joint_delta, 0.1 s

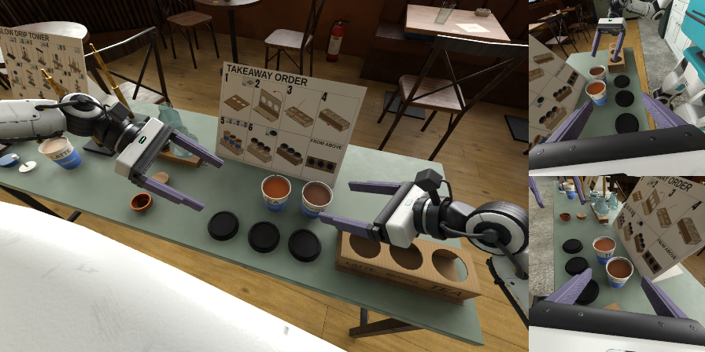R joints 25 35 -36 114 -115 62 -24, 462 -28 132, 29 72 -63, 92 -38 -1, 113. L joints 23 94 -46 113 -33 51 -93, 363 259 180, 15 -81 -57, -98 -19 0, 110. Torso joints 374. Base. Head 23 52. Camera 139 29 576, 57 24 -78, 39 -92 0

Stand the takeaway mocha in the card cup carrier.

R505485491489476497515500 L491550461442589540390500 B500500500 E499500
